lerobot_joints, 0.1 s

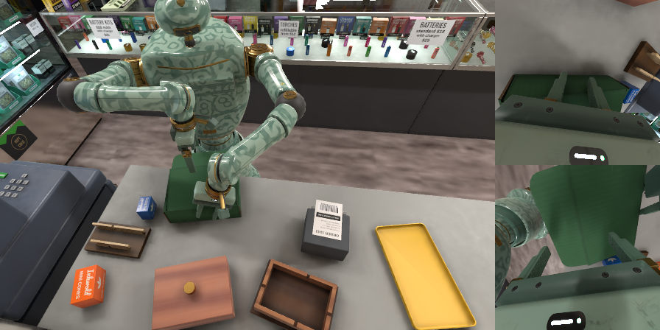R joints 126 15 -95 99 -107 106 -39, 474 -10 987, 7 -1 -100, 100 -1 7, 110. L joints 108 16 -94 67 -98 81 23, 642 19 901, 8 -38 -92, -6 -92 38, 39. Torso joints 206. Base. Camera 1032 159 1601, -63 0 -78, 7 100 -6
{"right_j1.pos": 126.4, "right_j2.pos": 14.6, "right_j3.pos": -94.7, "right_j4.pos": 99.4, "right_j5.pos": -106.9, "right_j6.pos": 106.1, "right_j7.pos": -39.4, "right_grip.pos": 100, "left_j1.pos": 107.6, "left_j2.pos": 16.3, "left_j3.pos": -93.8, "left_j4.pos": 66.6, "left_j5.pos": -97.9, "left_j6.pos": 80.6, "left_j7.pos": 22.5, "left_grip.pos": 35, "t1.pos": 206.4, "forward.pos": 0.0, "left.pos": 0.0, "turn_left.pos": 0.0}

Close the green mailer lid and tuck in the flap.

{"right_j1.pos": 126.1, "right_j2.pos": 14.8, "right_j3.pos": -96.3, "right_j4.pos": 108.7, "right_j5.pos": -114.6, "right_j6.pos": 101.8, "right_j7.pos": -28.1, "right_grip.pos": 100, "left_j1.pos": 107.4, "left_j2.pos": 16.2, "left_j3.pos": -93.8, "left_j4.pos": 66.5, "left_j5.pos": -97.8, "left_j6.pos": 80.6, "left_j7.pos": 22.3, "left_grip.pos": 35, "t1.pos": 206.8, "forward.pos": 0.0, "left.pos": 0.0, "turn_left.pos": 0.0}
